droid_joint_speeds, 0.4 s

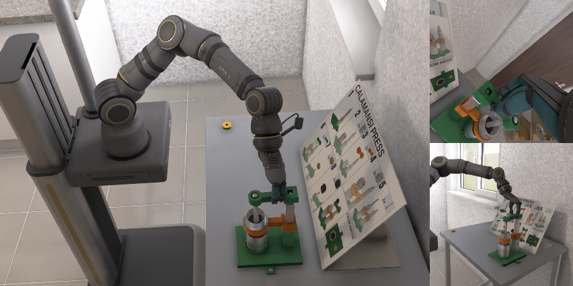R joints 161 -47 107 86 21 49 43, 472 -318 1041, 2 -2 -100, 4 -100 2, 11, tips 13 27 106, 19 51 107, 3 50 107. Torso joints 559. Base. Camera 383 -985 1896, -4 70 -71, 100 -1 -8

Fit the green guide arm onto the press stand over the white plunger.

[0.00, 0.00, -0.01, -0.01, 0.00, 0.01, -0.01, 1.00, 0.000, 0.000, 0.000, 0.000, 0.000, 0.000, 0.000, 0.000, 0.000, 0.000, 0.000, 0.000, 0.000]
